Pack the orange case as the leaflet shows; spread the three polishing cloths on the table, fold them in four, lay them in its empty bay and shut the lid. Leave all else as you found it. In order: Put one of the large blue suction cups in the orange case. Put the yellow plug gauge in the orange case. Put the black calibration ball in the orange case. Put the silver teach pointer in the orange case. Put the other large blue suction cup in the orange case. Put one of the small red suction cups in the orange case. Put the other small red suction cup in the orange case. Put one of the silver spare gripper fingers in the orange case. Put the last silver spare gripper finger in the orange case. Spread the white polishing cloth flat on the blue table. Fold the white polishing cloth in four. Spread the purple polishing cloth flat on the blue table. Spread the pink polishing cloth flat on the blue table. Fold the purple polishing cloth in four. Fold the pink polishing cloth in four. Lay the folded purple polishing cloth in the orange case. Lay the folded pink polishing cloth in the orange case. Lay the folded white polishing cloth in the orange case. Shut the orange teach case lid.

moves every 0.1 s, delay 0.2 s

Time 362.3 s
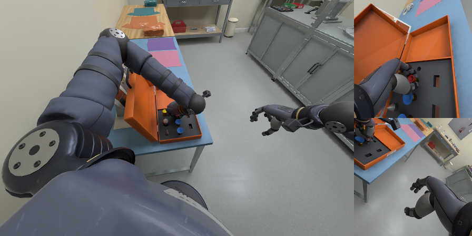C555 R582606315499600500477500597052t515513624i524581625m506580626r490540566l478539559e630550223 L498630344498600501569502428008t515465624i524442626m506443625r490458559l478459554e450546348 E532554

Lt501498499r500500502
Ll500501501
Lt501497499i499503499m500501500
Lt501494499m500502500
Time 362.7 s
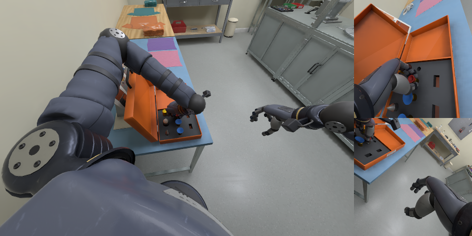C555 R582606315499600500477500597052t515513624i524581625m506580626r490540566l478539559e630550223 L498630344498600501569502428008t515465624i524442625m506443625r490458560l479459554e450546348 E532554

Lr500500499l501500499
Lt500499500i500501500m500500499l500499500
Lt500502500i500499500m500499500r500499500
Lt500503500i500498500m500497500r500500501
